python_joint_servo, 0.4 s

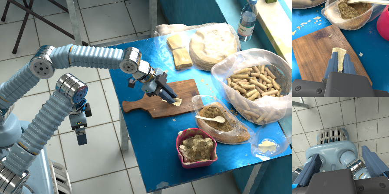R joints -16 6 24 74 -19 113 35, 356 -140 913, 0 0 -100, 0 -100 0, 94. L joints -25 42 0 51 -10 50 -18, 714 -36 807, 59 -40 -70, -62 -78 -7, 15. Torso joints 211. Camera 322 -993 2286, 17 55 -82, 96 -28 1
right.servo_j([-0.278, 0.096, 0.428, 1.290, -0.331, 1.978, 0.610])
right.gripper.move(0.094)
left.servo_j([-0.442, 0.740, 0.004, 0.896, -0.171, 0.876, -0.313])
left.gripper.move(0.015)
torso.move(0.211)

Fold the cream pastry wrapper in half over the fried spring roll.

left.servo_j([-0.428, 0.752, 0.009, 0.869, -0.166, 0.891, -0.328])
